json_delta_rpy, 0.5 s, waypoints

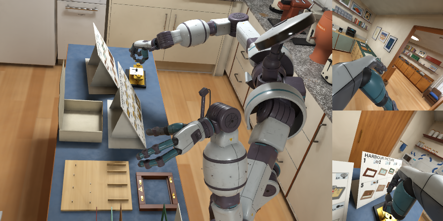R 679 -523 223, 20 -7 -98, 82 -53 21, 0, tips 24 43 133, 27 71 135, 8 54 84. L 470 636 610, 90 3 -44, -2 -99 -11, 119, tips 21 14 152, 30 -130 154, 6 -130 154. Base. Camera 418 1549 1396, 1 -81 -58, -98 -12 15

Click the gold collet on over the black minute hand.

{"right": {"position": {"x": 2.7, "y": -117.2, "z": -44.7}, "rotation": {"roll": 1.0, "pitch": 5.8, "yaw": -8.0}, "thumb": {"thumb_x": -0.4, "thumb_y": 2.9, "thumb_z": -1.1}, "index": {"index_x": 0.9, "index_y": -3.7, "index_z": -1.6}, "middle": {"middle_x": 0.0, "middle_y": 0.0, "middle_z": -1.0}}, "left": {"position": {"x": 0.3, "y": -0.2, "z": -0.1}, "rotation": {"roll": 0.1, "pitch": -0.1, "yaw": 0.2}}, "base": {"forward": -0.1, "left": 0.6, "turn_left": 0.0}}
